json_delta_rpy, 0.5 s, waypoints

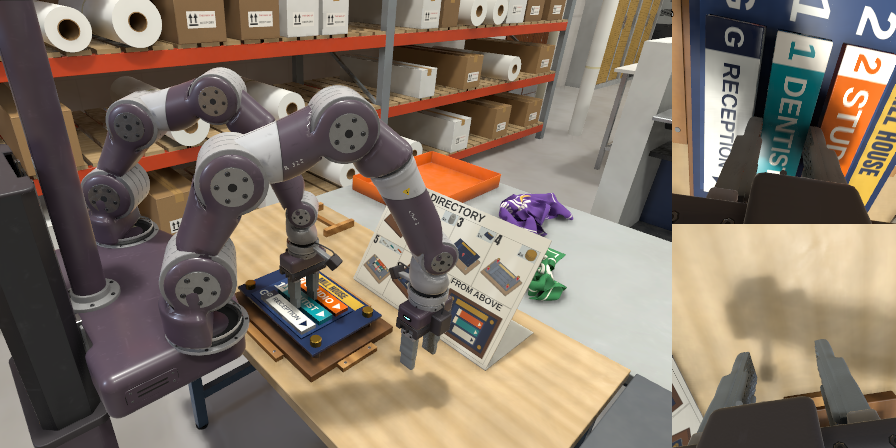R 388 -366 102, 0 0 -100, -100 0 0, 52. L 344 -63 74, 0 0 -100, 100 1 0, 37. Base. Camera -158 -745 714, 58 67 -47, 76 -65 2

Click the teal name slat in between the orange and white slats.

{"right": {"rotation": {"roll": -0.1, "pitch": 0.0, "yaw": 0.0}}, "left": {"position": {"x": 0.1, "y": 0.8, "z": 3.3}, "rotation": {"roll": -0.3, "pitch": -0.3, "yaw": -0.5}, "grip": 0.55}, "base": {"forward": -0.1, "left": -0.1, "turn_left": 0.0}}
